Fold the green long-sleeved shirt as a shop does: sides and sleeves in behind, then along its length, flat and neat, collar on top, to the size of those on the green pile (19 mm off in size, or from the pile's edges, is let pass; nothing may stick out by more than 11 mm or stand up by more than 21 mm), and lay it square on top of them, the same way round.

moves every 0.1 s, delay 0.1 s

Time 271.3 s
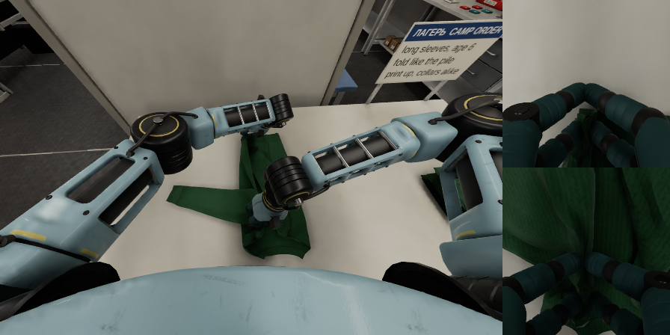C558 R508622283483599498598517511000t519490629i519506628m481507628r481492629e589550298 L495622370457579543590538520000t519504631i519495632m481493633r481508633e459562301 E500557

R502508499 L502502499501500502500
R501504499500500501500
hold
hold
hold
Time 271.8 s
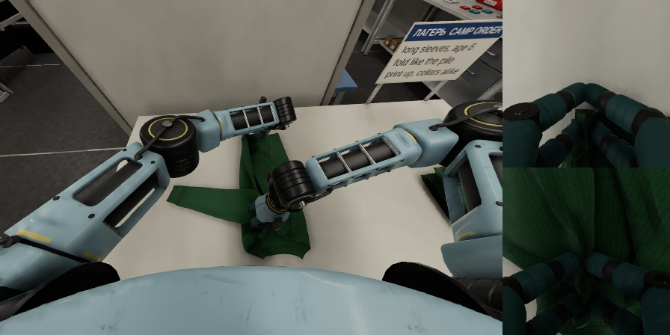C558 R508625283481598498598519511000t519490629i519506628m481507628r481492629e592552297 L496623370455578544589540521000t519504631i519495632m481493633r481508633e462563300 E500557

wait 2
R498500499
L498499498
hold
R498499499
hold
L499499499
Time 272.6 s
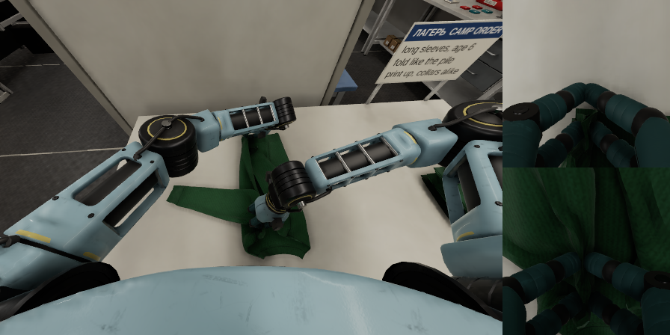C558 R508625283481598498598519511000t519490629i519506628m481507628r481492629e592553297 L496623370455578544589540521000t519504631i519495632m481493633r481508633e462563300 E500557

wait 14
R501502499 L499501499
R502504500500500501500 L500503500
R503506500 L500504500
R503506500500500502500 L501504500t500477485i500536474m500538473r500463474
L501503499m500537473
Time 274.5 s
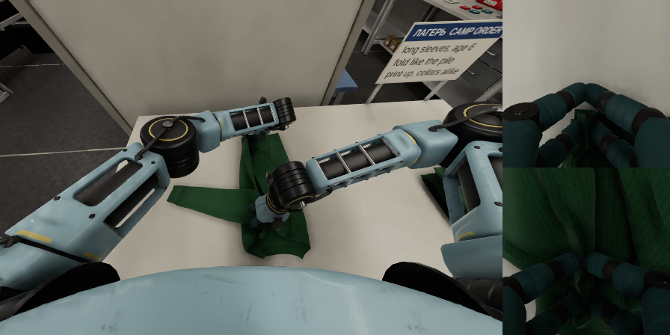C558 R509625283480598498597520511000t519490629i519506628m481507628r481491629e592553297 L496624370455578544589540521000t519504631i519495632m481493633r481508633e462564300 E500557

R501502499 L501502499500500499500t500476485i500537473m500538472r500463473
L501501499500500498500t500483489i500529481m500530480r500470481
L500501499500501497500t500495496i500511493m500513492r500486493
L501500499500501497500t500508500i500495498m500497498r500502498
L501500499501501496500t500505500i500496499m500498498r500501498
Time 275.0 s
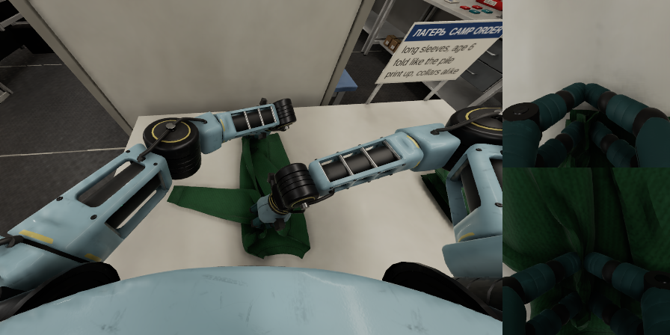C558 R509627283479598498597521511000t519490629i519506628m481507628r481491629e594554296 L497625370456578544590539521000t519505631i519495632m481492633r481508633e463564299 E500557

L501499499501501496500t500509500i500491499m500493498r500507498
L501499499501501496500t500505500i500494500r500507499
L500499499500501496500t500506500i500493500m500493500r500507500
L500500499m500497500r500503500
hold
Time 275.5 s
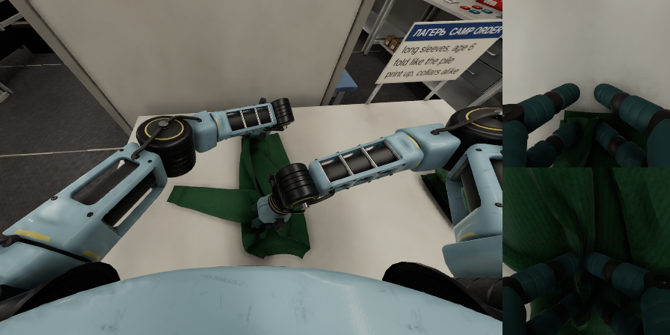C558 R509627283479598498597521511000t519490629i519506628m481507628r481491629e594554296 L498625370460580545592535520011t519514631i519487631m481485631r481515630e460564300 E500557

L499500499500500499500
hold
hold
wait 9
L502499499501501498500
L504499499502501496500
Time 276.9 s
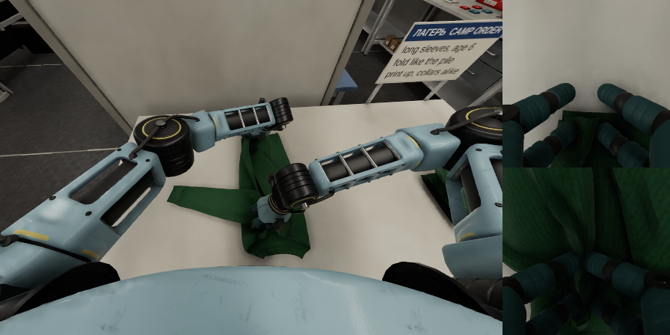C558 R509627283479598498597521511000t519490629i519506628m481507628r481491629e594554296 L498625370462581545592533519016t519516631i519484631m481484631r481516630e459564301 E500557

L507499499503502494500
L510499500504503492500
L512498500504503492500
L513498500504503491500
L513497500504503492500
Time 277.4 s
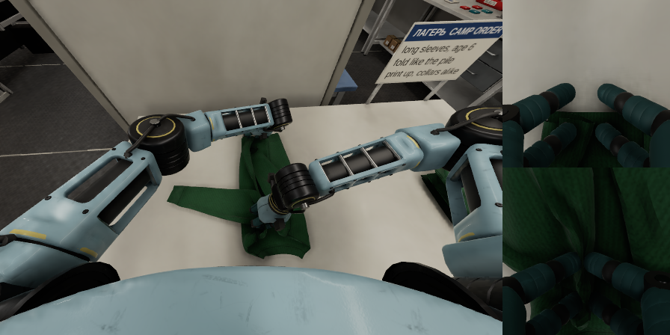C558 R509627283479598498597521511000t519490629i519506628m481507628r481491629e594554296 L502625371470582549595524518016t519516631i519484631m481484631r481516630e456564301 E500557

L514497501505503493500
L513496501504502494500
L511495501504502494500
L506490501502502494500
L501485502501502494500m500499500r500501500
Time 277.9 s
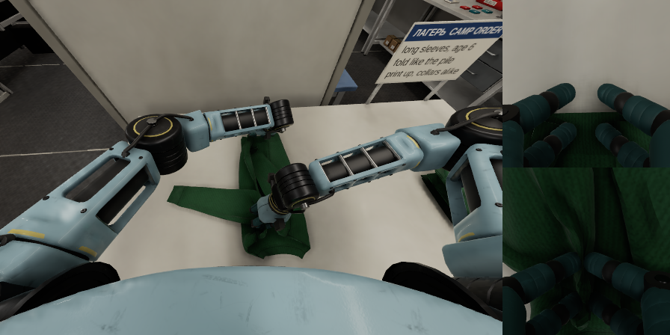C558 R509627283479598498597521511000t519490629i519506628m481507628r481491629e594554296 L507624372479581555598515516016t519516631i519484631m481484631r481516630e455564302 E500557

L496480502499502495500
L493476502498501495500t500501500i500499500
L490475502497501496500
L488478501496501496500m500499500r500501500
L485483498495501496500t500501500i500499500
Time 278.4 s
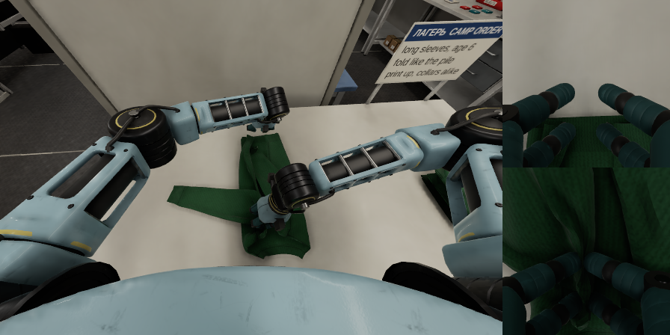C558 R509627283479598498597521511000t519490629i519506628m481507628r481491629e594554296 L506616373486583554599508514018t519517631i519483631m481483631r481517631e450561303 E500557

L480488494494502497500t500502500i500498500m500498500r500502500
L473492489493502497500
L465494485492503498500t500502500i500497500m500498500r500503500
L458494480490504498500i500498500m500498500
L453495477489505499500t500502500i500497500m500497500r500503500
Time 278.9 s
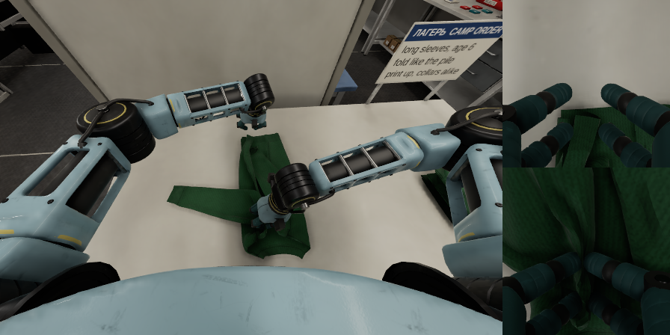C558 R509627283479598498597521511000t519490629i519506628m481507628r481491629e594554296 L497612370491588547599505510022t519519631i519481631m481481631r481519631e439558304 E500557

L449495475488505499500t500502500i500498500
L448496474488505499500t500503500i500498500m500497500r500502500
L450496474488505499500t500502500
L452498475489505499500t500502500i500498500r500502500
L458498477490505500500
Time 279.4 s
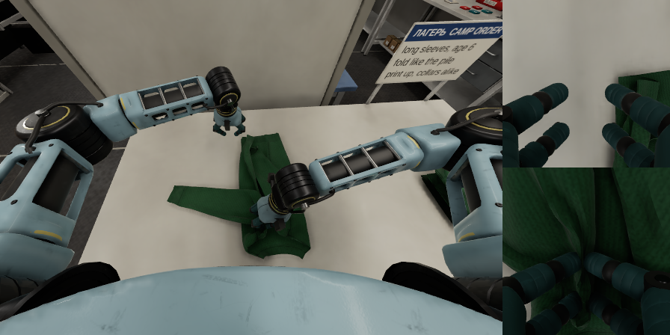C558 R509627283479598498597521511000t519490629i519506628m481507628r481491629e594554296 L478610360495594534600504502028t519522631i519478631m481478631r481522631e419557300 E500557

L465499481492504500500i500499500
L477499487
L488500492
hold
L499500498499500500500
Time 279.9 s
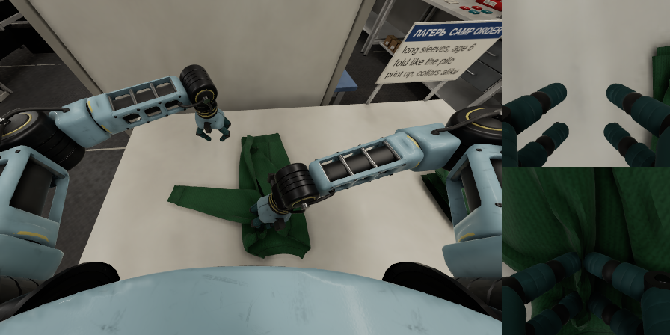C558 R509627283479598498597521511000t519490629i519506628m481507628r481491629e594554296 L468610354497596526600504498030t519523631i519477631m481477631r481523631e407557295 E500557

hold
hold
L506499504501499500500i500499500m500499500
L513500510503498500500t500501500i500498500m500498500r500501500
L523500517504497499500
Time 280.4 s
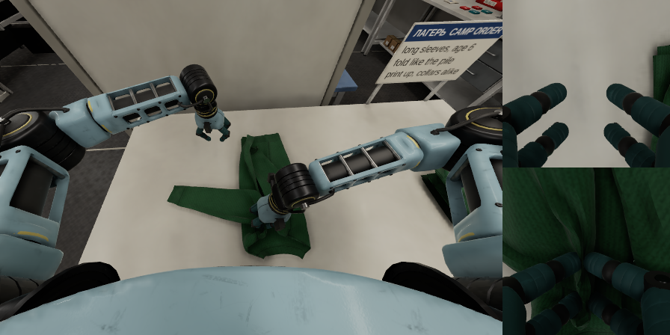C558 R509627283479598498597521511000t519490629i519506628m481507628r481491629e594554296 L468610355497596526600504498030t519523631i519477631m481477631r481523631e407557295 E500557

L529501521506496499500t500502500i500498500m500498500r500502500
L534501524507495499500
L535501524507494499500t500502500m500498500r500502500
L534501522507495499500i500499500m500499500
L532502518507495499500
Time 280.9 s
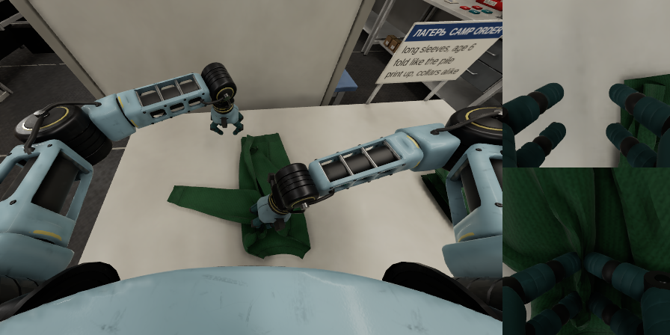C558 R509627283479598498597521511000t519490629i519506628m481507628r481491629e594554296 L481611364496594533600503505035t519526631i519474631m481474631r481526631e421558301 E500557

L528503513506497499500
L524504509505497499500
L521506506505498499500
L519508504504498499500
L517510503504499499500
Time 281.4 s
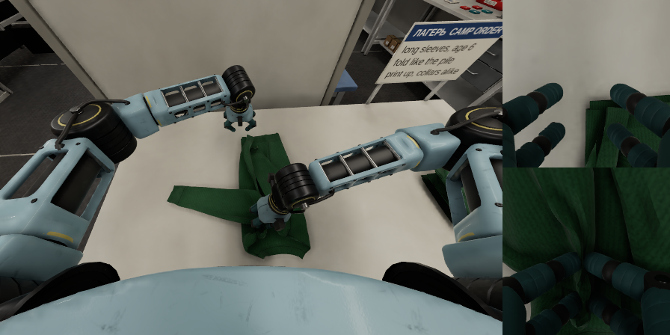C558 R509627283479598498597521511000t519490629i519506628m481507628r481491629e594554296 L489613369495592539600501509036t519526631i519474631m481474631r481526631e429559303 E500557

L515510502503499499500
L512509502
L509507501502499500500
L505505501
hold
